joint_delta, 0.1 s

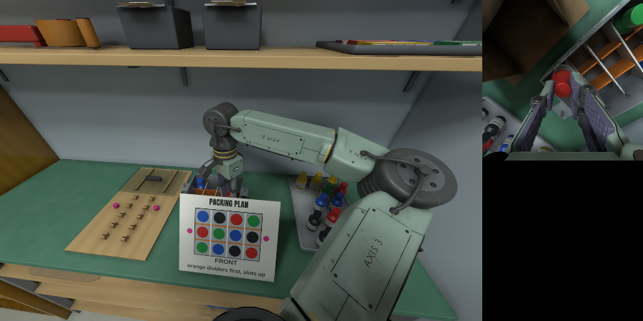R joints 49 109 -75 117 -64 98 -65, 606 84 119, -5 -5 -100, 69 72 -7, 22. Torso joints 602. Base. Camera 243 9 526, 80 9 -60, 11 -99 0

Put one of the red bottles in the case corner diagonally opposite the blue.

R507484484521477480505495 B500500500
